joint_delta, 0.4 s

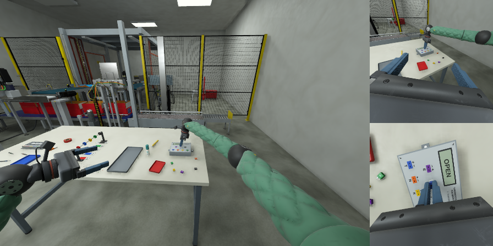R joints 75 13 -68 43 -101 82 -55, 1073 -87 71, 5 25 -97, 99 -17 1, 7. L joints 7 44 13 140 -103 57 -16, 606 288 335, 69 -70 -19, -73 -67 -16, 110. Torso joints 706. Camera 155 -8 653, 92 -11 -38, -12 -99 0

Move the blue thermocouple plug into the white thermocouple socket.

R496495498488500496493493 L502500498499499500501500
